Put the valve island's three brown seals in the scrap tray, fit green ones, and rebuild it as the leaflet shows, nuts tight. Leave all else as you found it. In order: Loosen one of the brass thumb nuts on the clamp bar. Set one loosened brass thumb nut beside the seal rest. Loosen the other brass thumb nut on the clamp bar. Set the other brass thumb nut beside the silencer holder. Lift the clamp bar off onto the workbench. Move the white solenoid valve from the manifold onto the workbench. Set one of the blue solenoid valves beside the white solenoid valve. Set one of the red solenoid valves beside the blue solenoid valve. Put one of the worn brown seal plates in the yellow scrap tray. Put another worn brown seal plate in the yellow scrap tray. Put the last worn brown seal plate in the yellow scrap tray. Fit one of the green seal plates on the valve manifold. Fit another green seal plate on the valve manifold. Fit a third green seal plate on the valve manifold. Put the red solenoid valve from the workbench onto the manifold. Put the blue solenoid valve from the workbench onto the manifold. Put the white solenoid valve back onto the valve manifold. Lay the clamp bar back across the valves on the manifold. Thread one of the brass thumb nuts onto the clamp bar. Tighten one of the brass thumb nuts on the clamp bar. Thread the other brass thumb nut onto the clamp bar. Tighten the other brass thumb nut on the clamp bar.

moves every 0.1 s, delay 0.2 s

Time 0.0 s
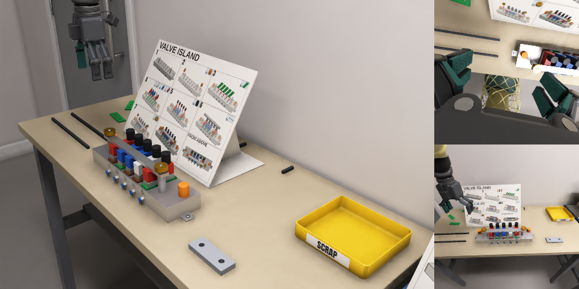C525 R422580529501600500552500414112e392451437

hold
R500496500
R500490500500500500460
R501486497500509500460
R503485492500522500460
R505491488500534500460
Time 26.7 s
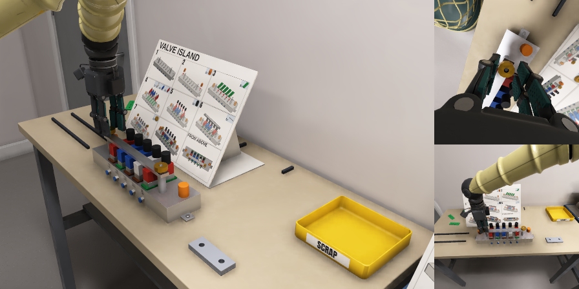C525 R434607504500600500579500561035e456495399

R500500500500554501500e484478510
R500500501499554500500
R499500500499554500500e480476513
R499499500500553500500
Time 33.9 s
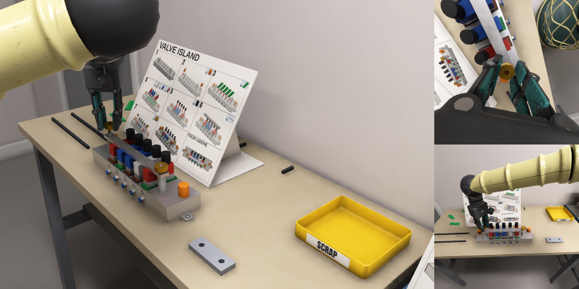C525 R434601504500600500401500515026e466514392

R483497510500549501500e490480516
R481503511500548501500e490482520
R480507511500548500500e489482522
R479510511500548500500e488483524
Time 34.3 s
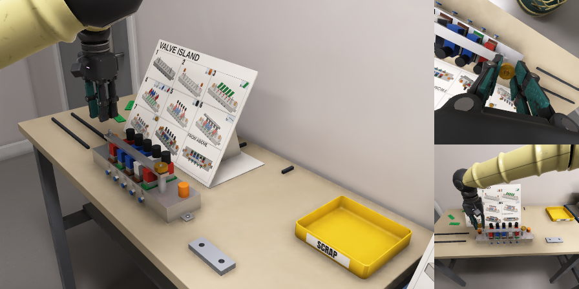C525 R429598508500600500436500577026e462505398

R479514512500548500500e488485526
R480516512500548501500e487485527
R480519511500548501500e486486528
R479520511500549500500e484486530
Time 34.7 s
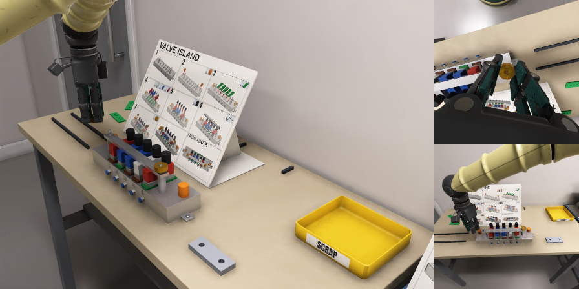C525 R420604513500600500503500600026e457498410

R481525510500544500500e485490531
R484532509500538500500e487496532
R489534506500525500500
R495533502500511500500
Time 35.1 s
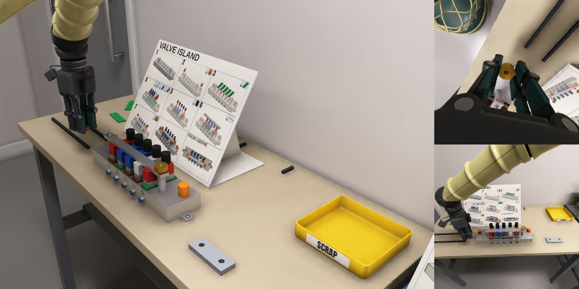C525 R412614517500600499566500576026e450494424

R499527500
R500521500e504512508
R500514500
R500510500
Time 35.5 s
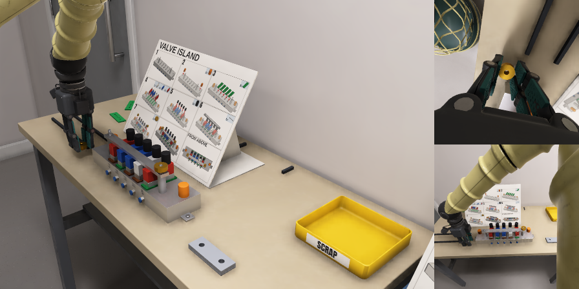C525 R410627518500600499577500564026e450499431

R500506500
hold
hold
R500501500500500500518
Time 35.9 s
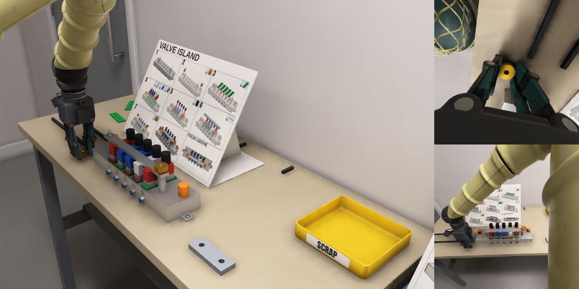C525 R410631518500600500577500564026e450500432

hold
hold
hold
hold
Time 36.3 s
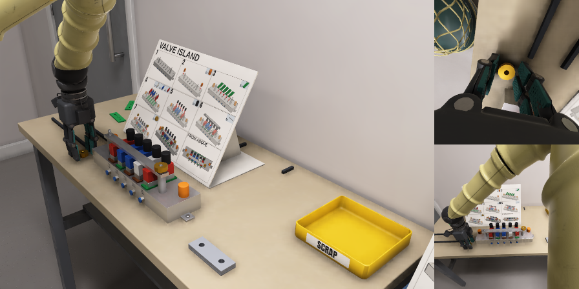C525 R410632518500600499577500564044e450500432

hold
R500492500
R500484500
R499475500
R500468499500503500491e498486483
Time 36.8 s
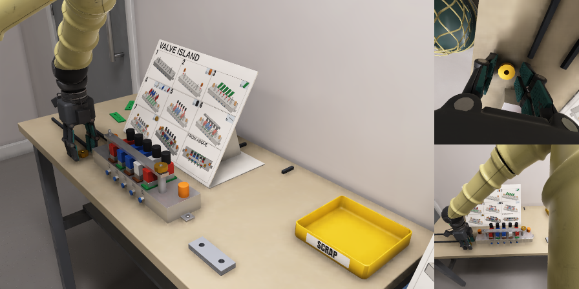C525 R410629518500600500577500564044e450498431

R506458494500514500500e496478474
R512453488500527501500e491469468
R518456482500541501500e486464465
R523464478499550500500e483465466
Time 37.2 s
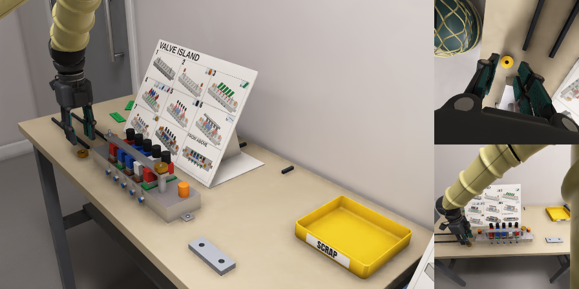C525 R412614517500600500585500552035e447488420

R524476478499554500500e480468473
R523488479499555500500e479471481
R523495479499555500500e478473487
R524496478499556500500e476473490
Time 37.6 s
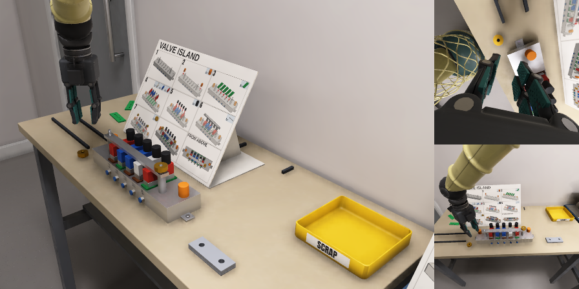C525 R421600507500600501598500480035e439474408

R524497478499555500500e475474492
R523498478500555500500e474476495
R524498478500555500500e472476498
R524497477499555500500e471477502
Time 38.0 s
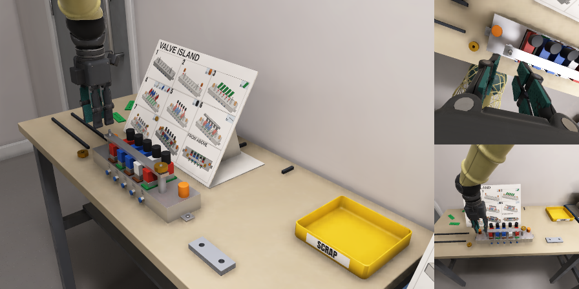C525 R432599498500600500550500414035e429463404

R524497478499555500500e471479505
R524497478499555500500e471481508
R524497478499555500500e471483511
R523497478499554500500e473486513
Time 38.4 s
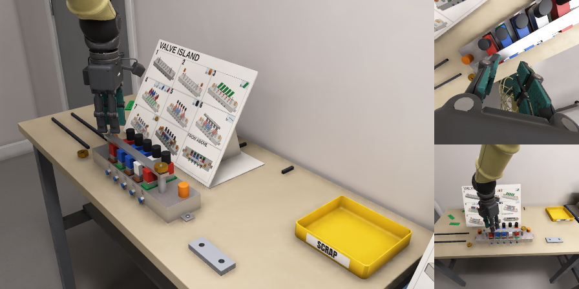C525 R442598487500600501469501405035e417454406

R524497478499555499500e474488515
R524498478499555499500e475490518
R524498478499555500500e477492520
R524498477499555500500e479494522
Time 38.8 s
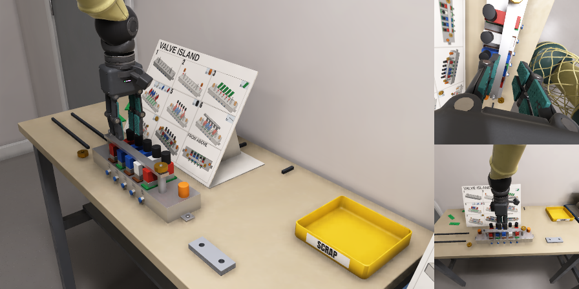C525 R453596477500600500409500459035e406449411

R524497477499555500500e480496524
R523498478499555500500e482499526
R523499479499555500500e485502528
R522501480499552499500e488504530
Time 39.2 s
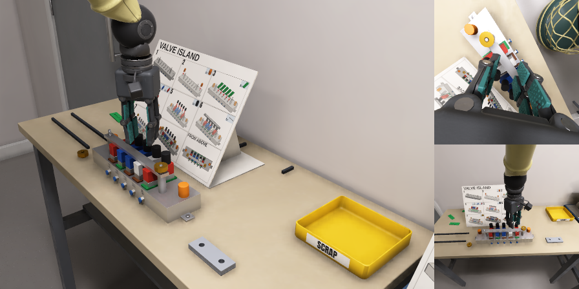C525 R463595467500600500409500541035e398447421

R517508484499538499500e493508531
R510515490500522500500e498511530
R504514496500510500500e499510523
R501509499e498506515
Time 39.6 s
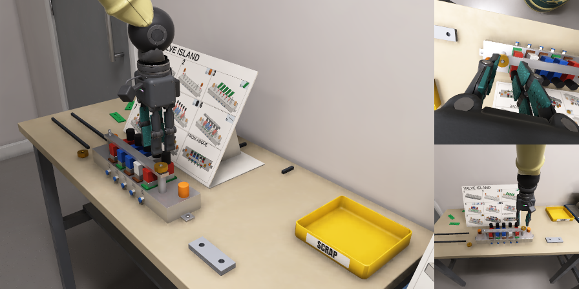C525 R471597459500600500453500588035e396451433

hold
hold
hold
hold
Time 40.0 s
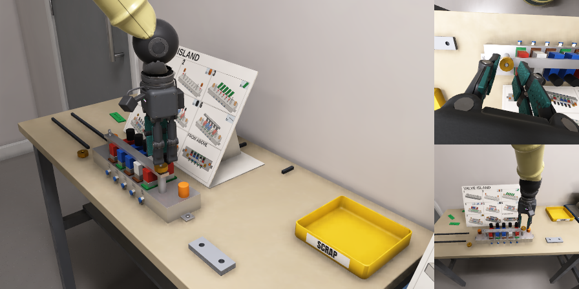C525 R472600459500600500458500591035e396452437

R499505499
R497510498e502505509
R498514498e502507513
R499513499e503507512
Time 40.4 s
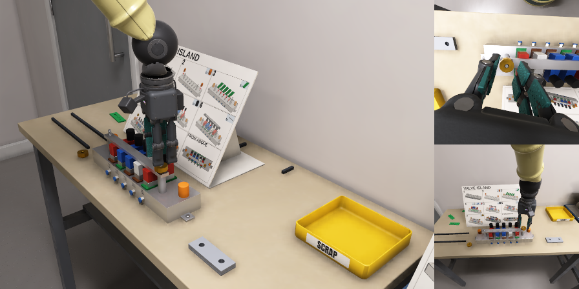C525 R471603458500600500458500591035e396453438

R500510500e502506510
R500507500e500505509
hold
hold
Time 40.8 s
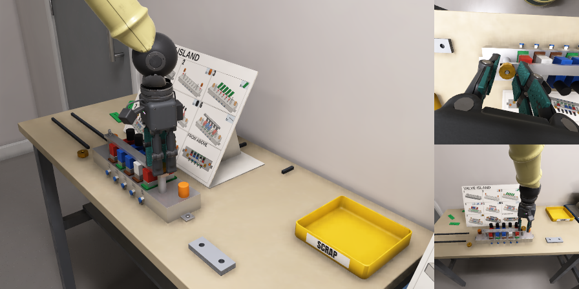C525 R471607458500600500458500591035e397456443

hold
R500500500500500500465
hold
hold
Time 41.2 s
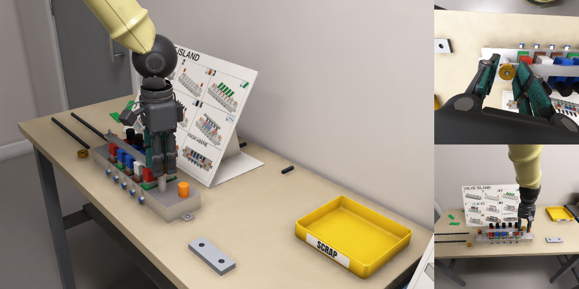C525 R471607458500600500458500591030e397456443

hold
hold
hold
R500500500500478499500
R500500500500455499500
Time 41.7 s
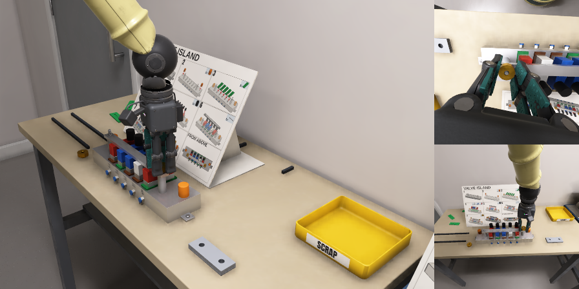C525 R471608458500600500457500590027e397456443

R500499499500446500500e523493460
R500499499501446501500
R500499500501446501500
R500499500501446500500e524499458
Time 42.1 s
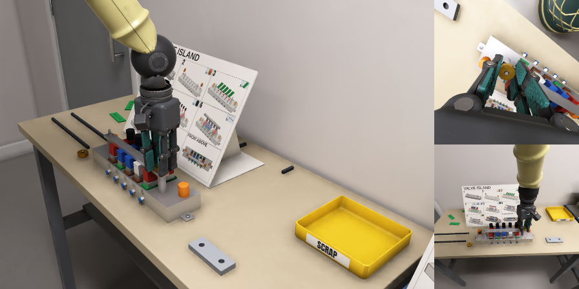C525 R471608458501600499408501539026e405454429

R500499500501446500500
R500499500501446500500
R500499500501446500500e525506457
R500498500501446500500
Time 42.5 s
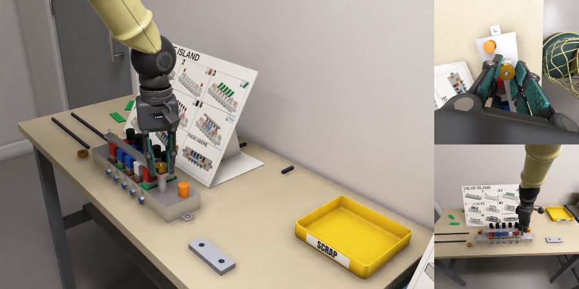C525 R471608458501600500409501459026e414454413

R500498500501446501500
R500498500500447500500e526514457
R500498500500447500500
R500498500501446500500
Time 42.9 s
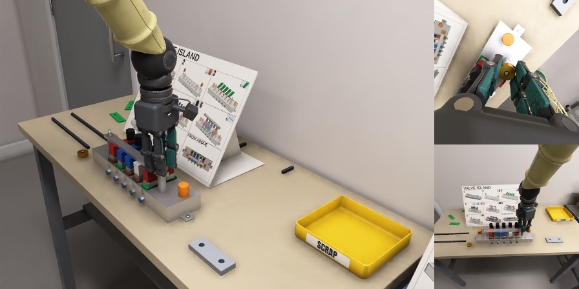C525 R471608458501600499468500405026e425458395

R500498500501447501500
R500498500501446500500e524524460
R500498500501446500500
R500497500501446500500e522527464
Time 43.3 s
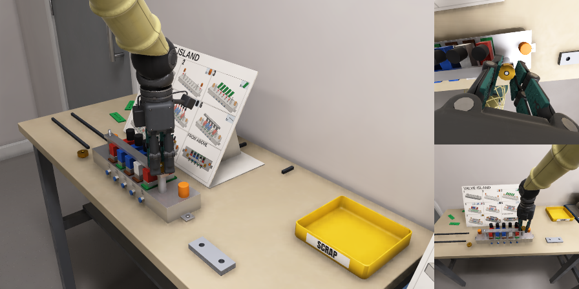C525 R471608458501600500547499412026e434467379

R500497500501446500500
R501497500501446500500e518527470
R501497500500446500500
R501497500500446500500e515526475
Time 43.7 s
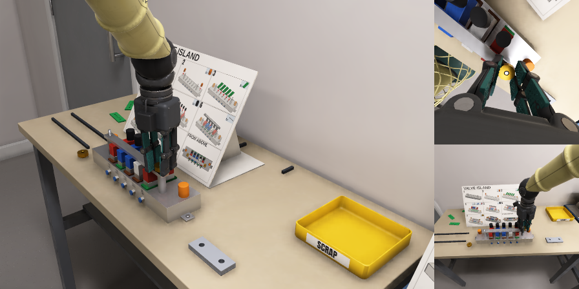C525 R471608458500600500596499474026e443478366

R501497500501446500500
R501497500501447500500e512523480
R501497500500446499500
R501497500500446499500e509520485
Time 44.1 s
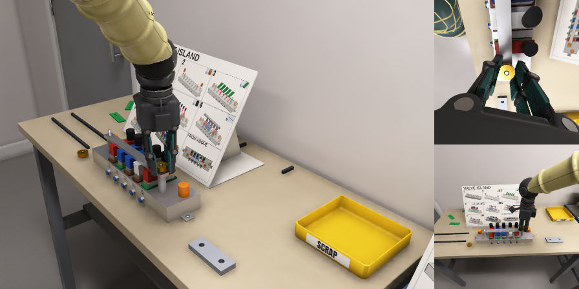C525 R471608458500600500585500552026e449489357

R501497500500446499500
R501497500501447499500e507519487
R501497500501447499500
R501497499500447499500e506516489
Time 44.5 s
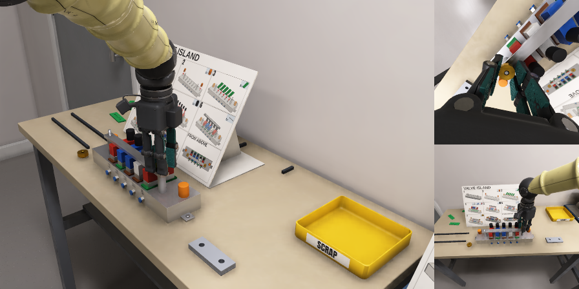C525 R471608458500600500521500598026e453497351

R501497499500448499500
R502497500500449500500e505514491
R502497500500449500500
R502497499500449499514e504513492
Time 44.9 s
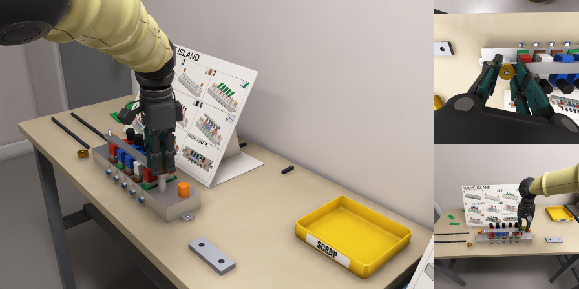C525 R471608458500600500446500584026e456504348

R502497499500464499509
R500498499500485500500
R498500501
hold
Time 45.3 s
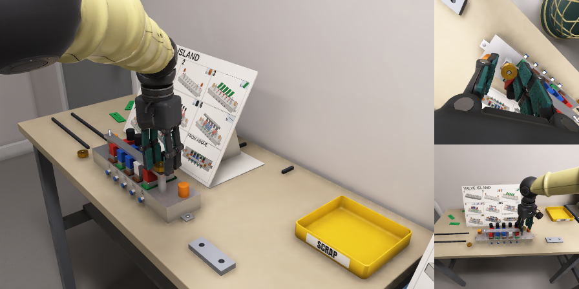C525 R472607458501600500411501546035e457508346

hold
hold
hold
hold
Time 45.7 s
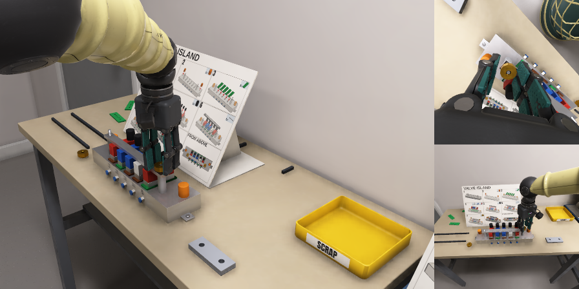C525 R472607458501600500411501546035e457508346

R498499501
hold
R499500501
hold
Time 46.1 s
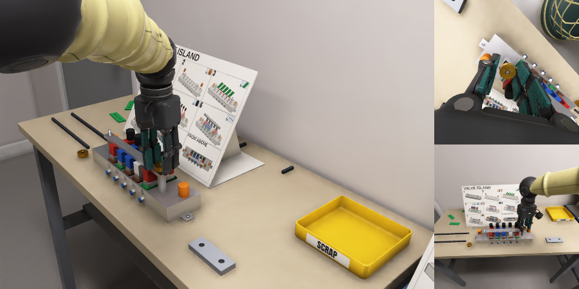C525 R471607458501600500411501546035e457508346

hold
R500499500500521500500
R500499500500543500500e496490504
R499499501500551500500
R499500501500551500500
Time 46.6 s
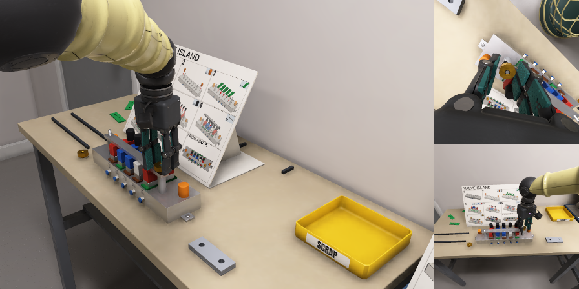C525 R471607458501600500423501564035e456505347

R499499501500551500500e495486506
R499499500500552500500
R500500500500552500500
R500500501500553500500e493483509
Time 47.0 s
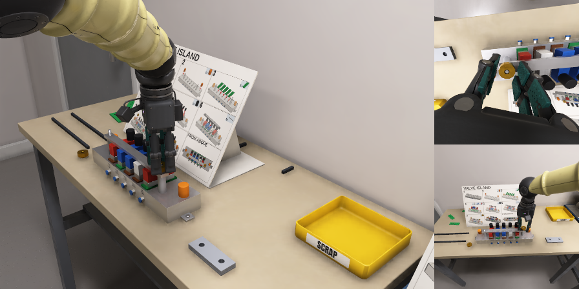C525 R471607458501600500490500599035e453499350

R499499501500554501500
R499500500500555501500e492481511
R500499500500554500500
R499500501500554500500e489479515
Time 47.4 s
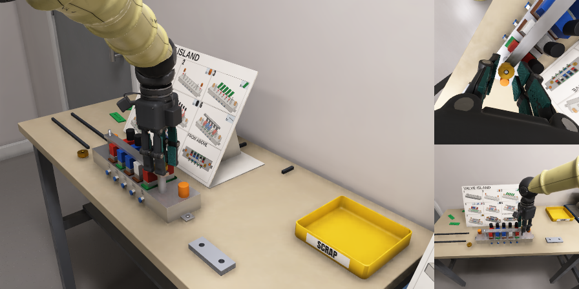C525 R471607458500600500565500576035e450491355

R499499501500554500500
R499499500500554500500e487477518
R499499500500554500500
R499500501500554500500e485476524
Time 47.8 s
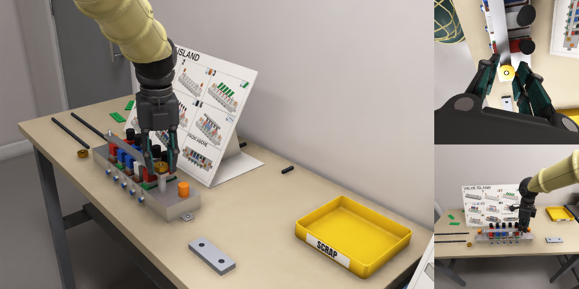C525 R471607458500600500600500505035e445481362

R500500501500554501500
R500500500500554501500
R500500500499554500500e480476532
R499499501499553500500
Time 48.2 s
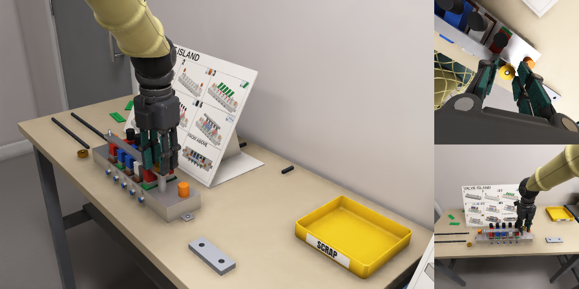C525 R471607458500600501572500430035e438470374

R499500501500554501500
R499500500500554500500e477480536
R500500500500554500500
R500499500500553500500
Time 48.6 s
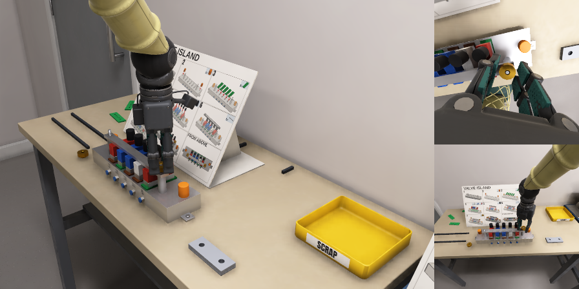C525 R471607458500600500498500400035e428461389

R500499500500554500500
R499500500499553501500e477490537
R499500500499553501500
R500500500500554500500e478494537
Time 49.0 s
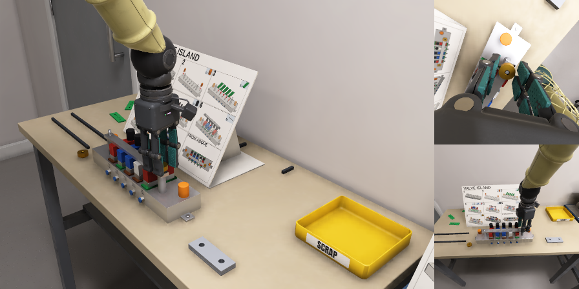C525 R471607458501600500426501433035e418455406

R500500500500553500500
R499500500500554500500
R500500500499554500500e478500539
R500500500499553500500
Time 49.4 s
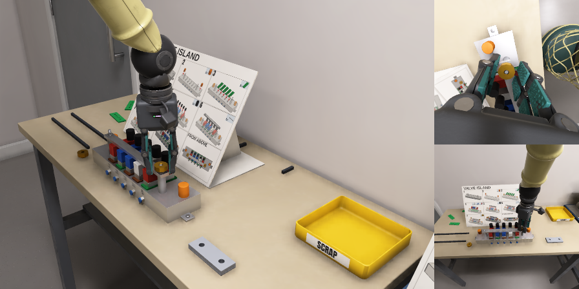C525 R471607458500600500400500508035e408453423

R500500500500553500500
R499500500500553500500e479507538
R499500500500537500500
R500500500500515500500
